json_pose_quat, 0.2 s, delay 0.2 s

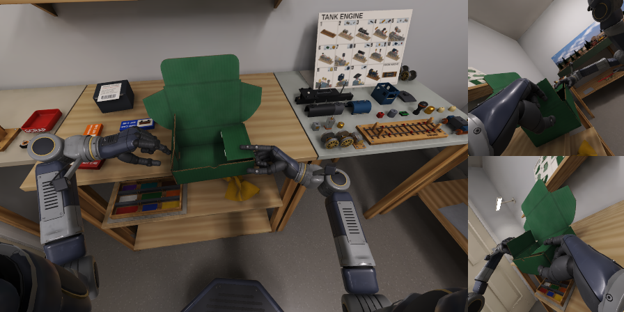R 441 -20 869, -31 94 -16, 88 34 34, 23, tips 17 36 125, 30 105 125, 6 43 75, -10 40 66, -21 39 60. L 425 223 911, 18 -69 -70, -18 67 -72, 22, tips 15 -22 124, 15 -75 125, 6 -44 73, -10 -40 65, -21 -39 59. Base. Camera 107 5 1313, 64 4 -77, 6 -100 0
{"right": {"position": [0.441, -0.020, 0.869], "rotation": [0.452, -0.333, -0.683, -0.467], "gripper": 0.023, "thumb": [0.017, 0.036, 0.125], "index": [0.030, 0.105, 0.125], "middle": [0.006, 0.043, 0.075], "ring": [-0.010, 0.040, 0.066], "little": [-0.021, 0.039, 0.060]}, "left": {"position": [0.425, 0.223, 0.911], "rotation": [0.050, -0.119, 0.913, -0.387], "gripper": 0.022, "thumb": [0.015, -0.022, 0.124], "index": [0.015, -0.075, 0.125], "middle": [0.006, -0.044, 0.073], "ring": [-0.010, -0.040, 0.065], "little": [-0.021, -0.039, 0.059]}, "base": [0.000, 0.000, 0.000]}

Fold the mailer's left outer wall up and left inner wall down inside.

{"right": {"position": [0.443, -0.019, 0.861], "rotation": [0.461, -0.344, -0.679, -0.456], "gripper": 0.020, "index": [0.022, 0.099, 0.127]}, "left": {"position": [0.430, 0.204, 0.904], "rotation": [0.049, -0.120, 0.913, -0.387], "gripper": 0.026, "thumb": [0.015, -0.021, 0.125], "index": [0.013, -0.082, 0.126], "middle": [0.006, -0.044, 0.074], "ring": [-0.010, -0.040, 0.066], "little": [-0.021, -0.039, 0.060]}}
